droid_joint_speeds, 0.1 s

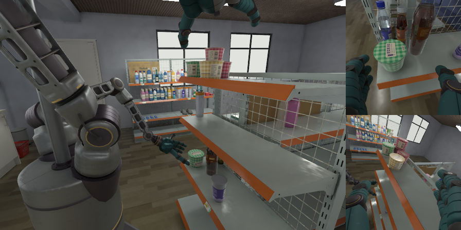R joints 43 -42 -25 114 48 75 -20, 290 -529 961, 94 13 -31, 23 -91 33, 202, tips 0 -119 232, 37 116 235, 0 116 235, -37 116 235. L joints 3 73 8 100 134 30 -107, 752 -187 137, 45 -69 -57, -83 -56 1, 202, tips 0 118 232, 37 -116 235, 0 -115 234, -37 -116 234. Torso joints 57. Camera -308 -685 824, 84 47 -28, 48 -88 -3

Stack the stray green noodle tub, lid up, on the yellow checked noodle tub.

[0.00, 0.00, 0.00, -0.01, 0.00, 0.00, 0.00, 0.00, 0.000, 0.000, 0.000, 0.000, 0.000, 0.000, 0.000, 0.000, 0.000, 0.000, 0.000, 0.000, 0.12, 0.01, 0.13, -0.29, -0.25, -0.41, 0.19, 0.00, 0.000, 0.000, 0.000, 0.000, 0.000, 0.000, 0.000, 0.000, 0.000, 0.000, 0.000, 0.000, -0.003]
